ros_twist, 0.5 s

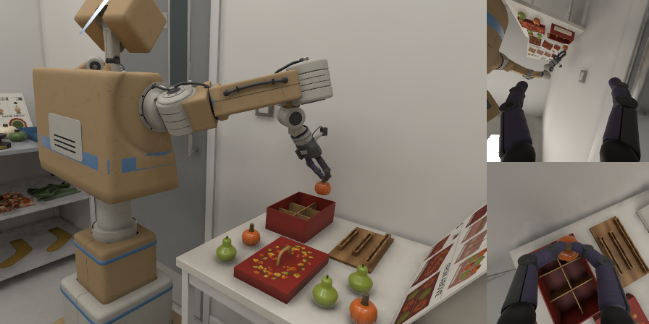R 482 -432 161, 52 -28 -81, -44 -90 3, 7, tips 0 -12 146, 0 12 146. L 333 264 367, 23 -91 -35, 91 32 -26, 126, tips 0 75 146, 0 -74 147. Base. Camera -451 -858 450, 75 61 -25, 64 -77 5

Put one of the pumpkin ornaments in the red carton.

right_twist: {linear: {x: 0.002, y: -0.002, z: -0.032}, angular: {x: 0.00, y: 0.00, z: 0.00}}
right_gripper: {position: 0.000}
right_thumb: {thumb_x: 0.000, thumb_y: 0.000, thumb_z: 0.000}
right_index: {index_x: 0.000, index_y: 0.000, index_z: 0.000}
left_twist: {linear: {x: 0.000, y: -0.001, z: 0.000}, angular: {x: 0.00, y: 0.00, z: 0.00}}
left_gripper: {position: 0.126}
left_thumb: {thumb_x: 0.000, thumb_y: 0.000, thumb_z: 0.000}
left_index: {index_x: 0.000, index_y: 0.000, index_z: 0.000}
cmd_vel: {linear: {x: 0.000, y: 0.000}, angular: {z: 0.000}}
